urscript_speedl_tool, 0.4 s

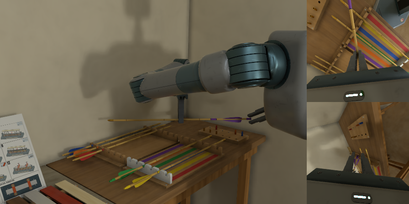R 475 429 1468, -68 50 53, 3 74 -67, 24. L 133 434 1455, 1 100 0, 5 0 -100, 7. Base. Camera 581, 0 23 97, 100 0 0

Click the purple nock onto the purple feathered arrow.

speedl(in_tool([0.032, -0.001, -0.027, 0.00, 0.00, 0.00]), a=5) # right
rq_move(206) # right
speedl(in_tool([-0.031, 0.002, -0.001, 0.00, 0.00, 0.01]), a=5) # left
rq_move(254) # left
set_base([0.000, 0.000, 0.000])
